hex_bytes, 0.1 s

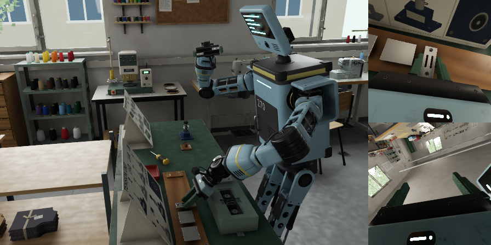R 108 186 1451, -4 -6 -100, 99 -13 -3, 110. L -5 735 1070, -70 70 -12, -17 0 99, 32. Base. Camera 1619, -1 34 94, 100 2 0

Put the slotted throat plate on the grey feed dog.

80080080080080080000883B7FF7BC800800800CD9800800800
